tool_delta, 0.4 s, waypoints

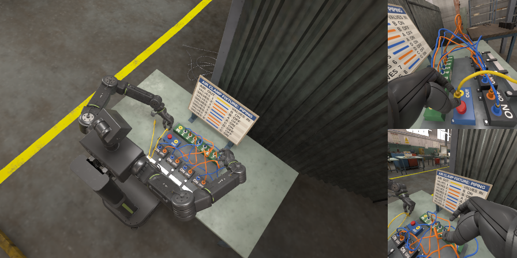R 246 1217 416, -53 82 23, 39 0 92, 14, tips 13 21 105, 13 58 105, 6 36 62, -8 33 56, -18 33 50. L -27 1499 686, -8 88 -47, -97 4 24, 2, tips 13 -28 104, 14 -48 105, 6 -38 52, -8 -36 47, -18 -35 43. Base. Camera 1652, 9 90 42, 100 -10 0

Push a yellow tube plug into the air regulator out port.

R500500500500499499501t499499499i500499500m500500500r500500500l500500500 L494436560509515483498t503475489i505524487m500501501r500500500l500500500 B500500500
